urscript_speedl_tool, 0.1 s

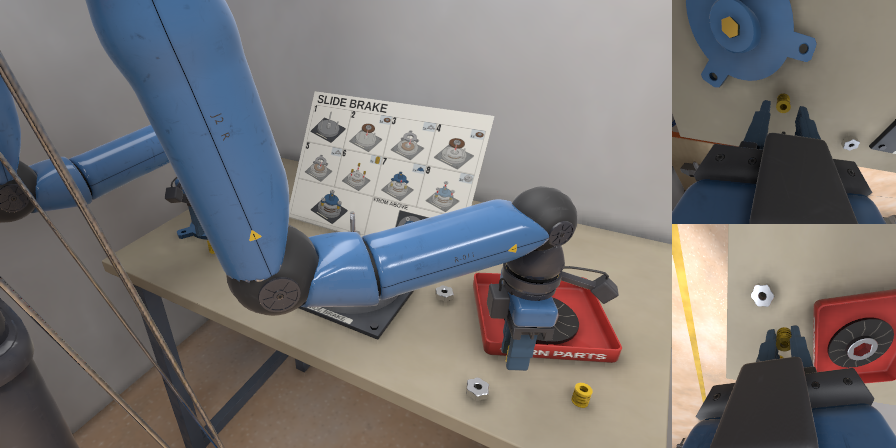R 231 525 492, 1 100 0, 8 0 100, 21. L -291 535 873, 0 100 0, 88 0 -47, 38. Base. Camera 586, -2 52 85, 100 4 0

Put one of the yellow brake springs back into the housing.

speedl(in_tool([0.148, 0.178, -0.120, 0.00, 0.04, -0.40]), a=5) # right
rq_move(255) # right
speedl(in_tool([0.000, 0.000, 0.000, 0.00, 0.00, 0.00]), a=5) # left
rq_move(152) # left
set_base([0.000, 0.000, 0.00])
